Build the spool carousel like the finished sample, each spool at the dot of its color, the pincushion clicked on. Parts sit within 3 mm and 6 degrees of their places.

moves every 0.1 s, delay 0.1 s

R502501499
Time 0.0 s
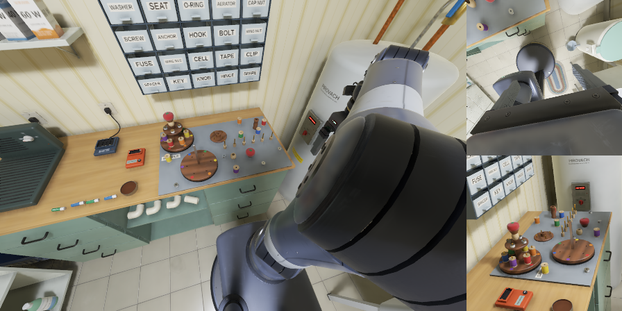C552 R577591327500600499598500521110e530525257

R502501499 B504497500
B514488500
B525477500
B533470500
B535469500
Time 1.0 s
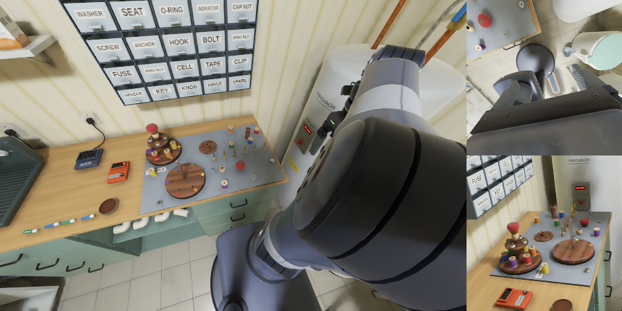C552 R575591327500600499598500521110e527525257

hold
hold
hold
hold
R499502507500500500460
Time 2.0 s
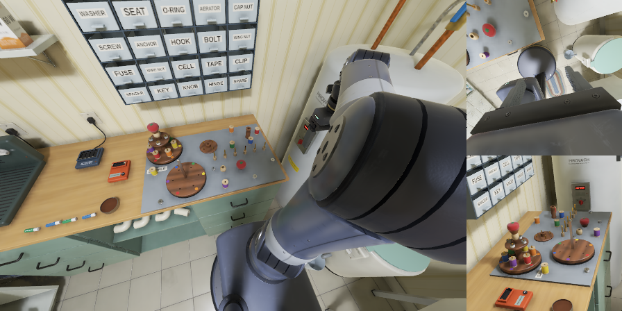C552 R571597341500600499598500521079e533524264

R488531539501500500460
R487532540501500500460
R487532539501500501464
R487532538
R487533539
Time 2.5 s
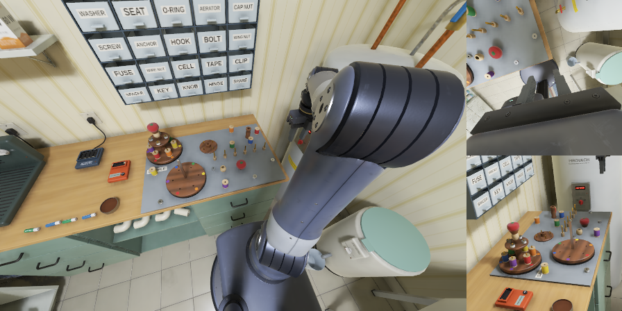C552 R563614362500600499598500521034e539526283

R486532538
R486532538
R486532537
R485532538
R484531537
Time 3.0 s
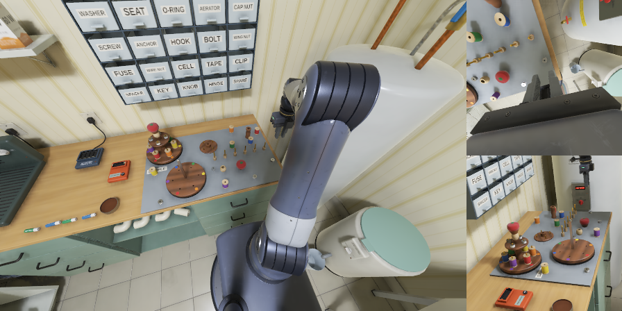C552 R555632383500600499598500521020e542534305

R485529534
R486527530
R490521522
R494515514
R497507506
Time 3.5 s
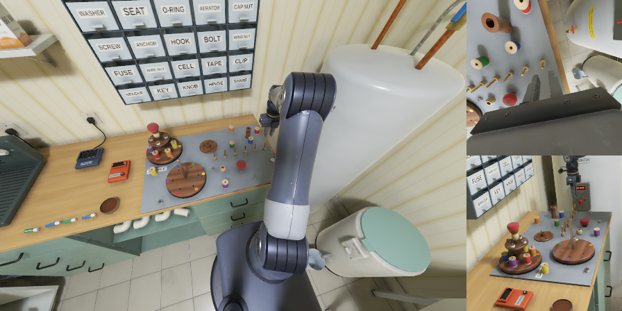C552 R547646399500600499598500521020e540545323

R500502501
hold
hold
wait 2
R502500498
hold
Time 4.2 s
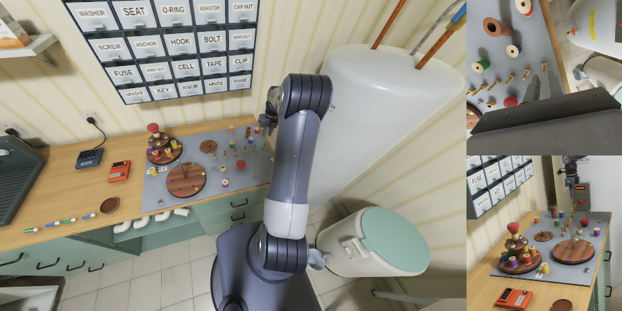C552 R546647400500600500598500521020e540547325

R502500499
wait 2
R501513495
R500525492501499500500
R500531494
R500530497
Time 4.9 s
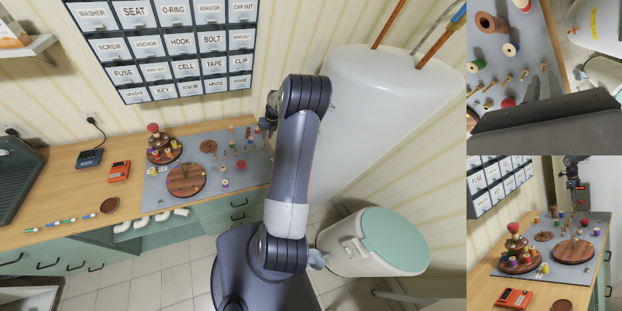C552 R546653398500600500598500521020e540547326

R501524499
R501515499
R501507499
hold
hold
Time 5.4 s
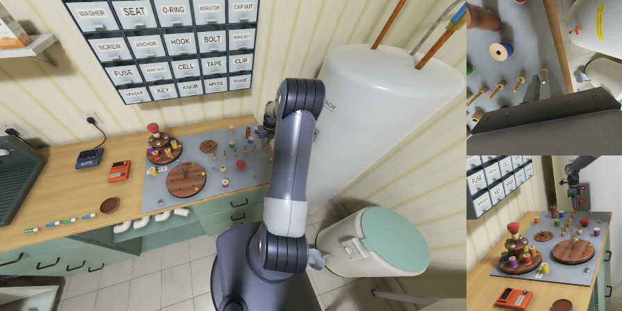C552 R546663398500600500598500522020e540551330

R502500499500500500480
hold
hold
hold
hold
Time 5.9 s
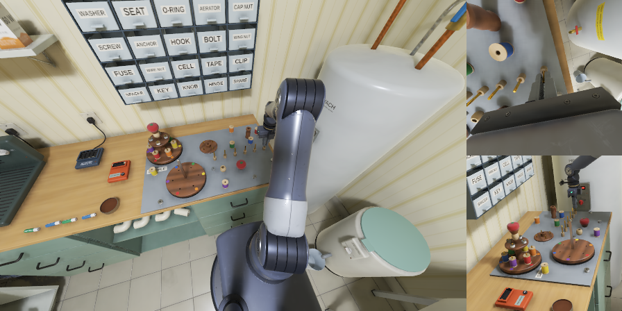C552 R546663398500600500598500522005e540551330

hold
R501498500
R501490499
R500480498
R497471495
R492467489
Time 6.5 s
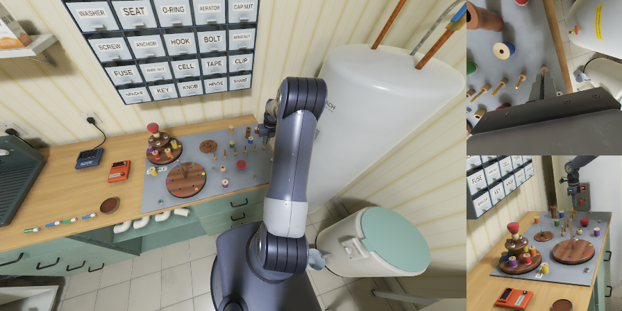C552 R546659398500600500598500522004e540549328

R479474478500497500500
R467485468500494500500
R460492465500493500500
R458494465499492500500
R458496467499492501500
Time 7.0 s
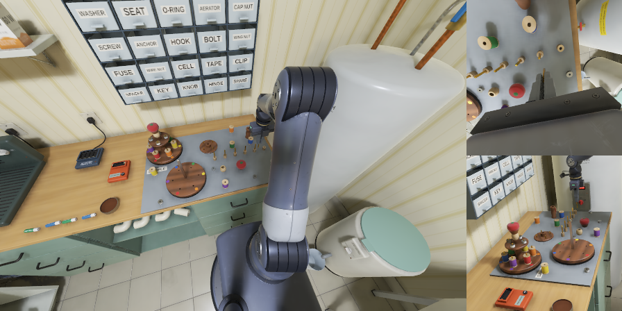C552 R532647386501600501596499528004e533538315

R456497468500492501500
R455498469500491501500
R455500470500490501500
R454501471499491501500
R454501471499491500500
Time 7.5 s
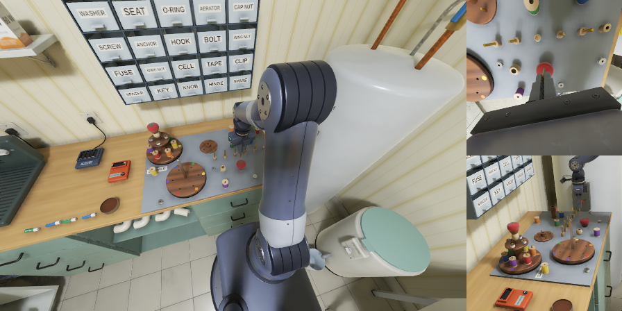C552 R508646369500600501590499544004e525533303

R455501472500491500500
R454502472500491501500
R453503471500491501500
R455504471500491501500
R455505470500491501500
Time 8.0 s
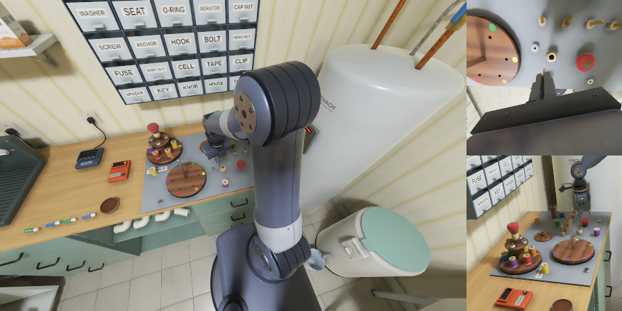C552 R482647354501600501581499558004e516532297

R456506470499492501500
R460506472499493501500
R465507474500494501500
R474507479500496500500
R484507486500498500500
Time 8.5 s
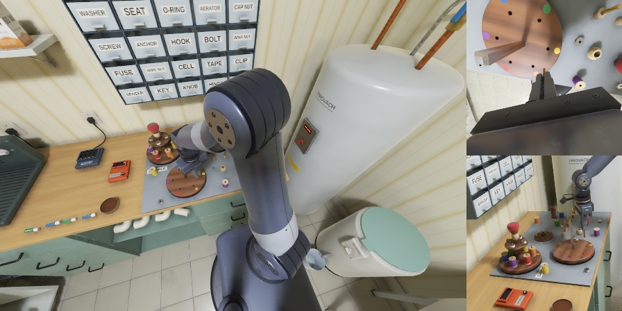C552 R461650340500600501573500569004e506533293

R493504493500499501500
hold
hold
hold
hold
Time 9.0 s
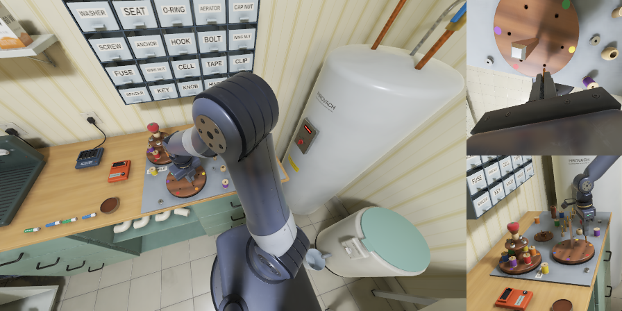C552 R455652335500600501570500571004e503534293

R501505501499500499500
R500509503
R500509502
R501506500
R502507499
R502508499
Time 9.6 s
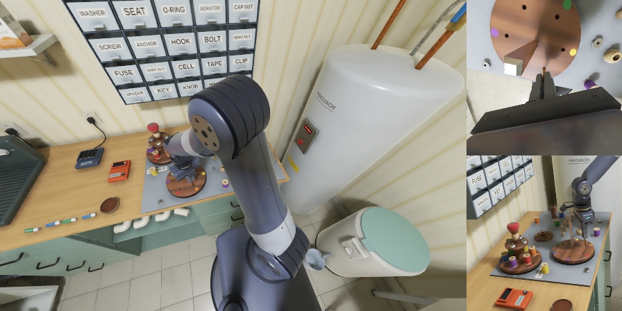C552 R455655336501600500570500571004e501536295

R502508499
R501508500
R501506500
R501504499
R501502499
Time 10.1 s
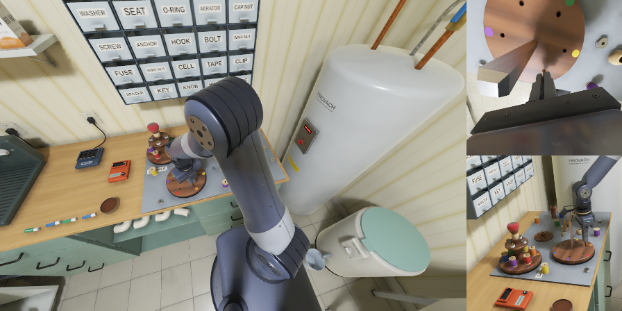C552 R455660336501600499570500571004e499537297

hold
hold
R501501500500500500516
hold
hold
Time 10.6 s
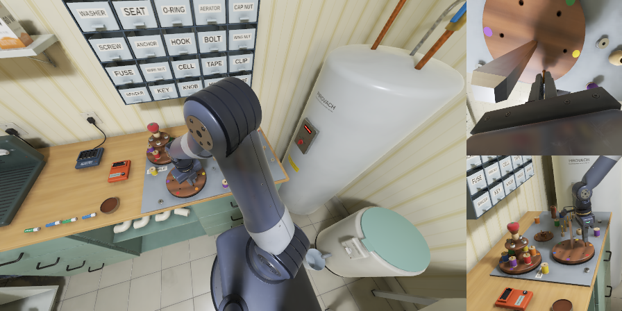C552 R455660336501600500570500571010e498538297

hold
hold
hold
R502494499
R502486499
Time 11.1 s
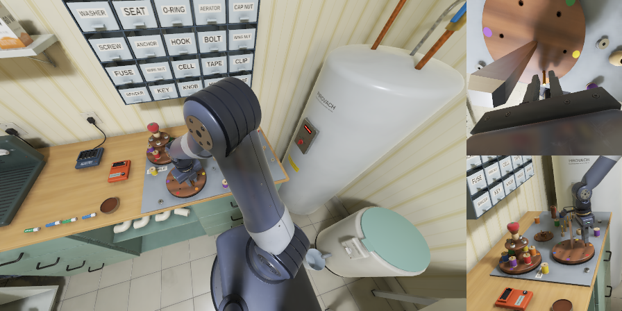C552 R455660336501600500570500571020e498538297

R504476500
R510468503500502500500
R519466508500505500500
R529469514500508500500
R536474521500510500500
